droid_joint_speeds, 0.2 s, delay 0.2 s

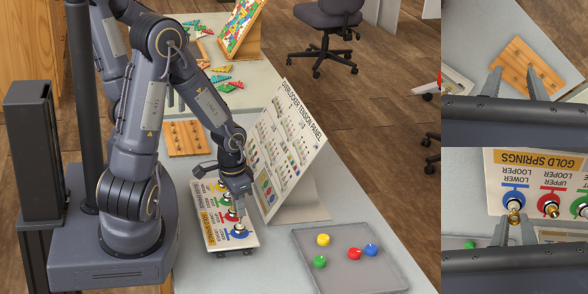R joints -66 35 -42 130 7 24 9, 332 -60 967, 15 3 -99, -24 97 0, 18. L joints 12 -15 -30 127 -27 56 13, 200 420 1041, 0 0 -100, -66 76 0, 39. Torso joints 578. Base. Camera 118 -1280 1839, 12 87 -49, 99 -12 1

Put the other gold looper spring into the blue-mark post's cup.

[0.02, 0.02, 0.02, 0.00, 0.01, -0.03, 0.00, 0.92, 0.00, 0.00, 0.00, 0.00, 0.00, 0.00, 0.00, 0.64, 0.000, 0.000, 0.000, 0.00]
